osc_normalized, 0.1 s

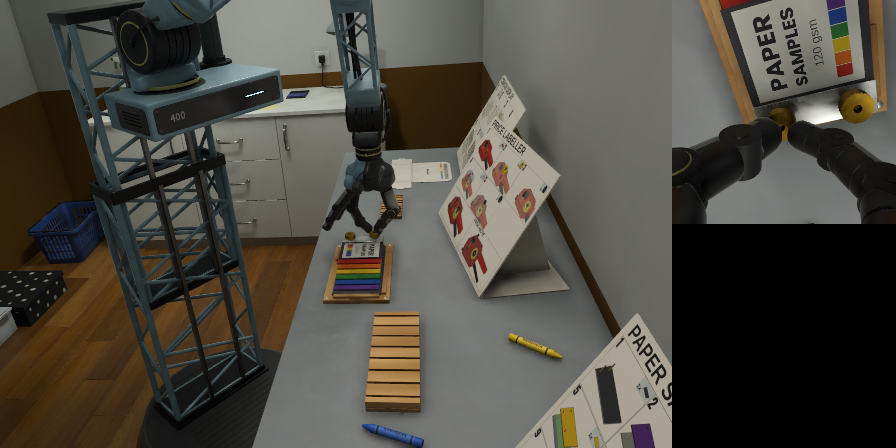R 412 265 79, 0 -1 -100, -93 -37 0, 3, tips 0 -14 174, 30 109 169, 0 13 176, -30 109 170. Camera 1268 -627 704, -67 60 -44, 70 71 -9

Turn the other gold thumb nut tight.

[-0.001, 0.002, -0.006, -0.002, 0.012, -0.262, 1.00, 0.000, 0.000, 0.000, 0.000, 0.000, 0.000, 0.000, 0.000, 0.000, 0.000, -0.020, 0.016]
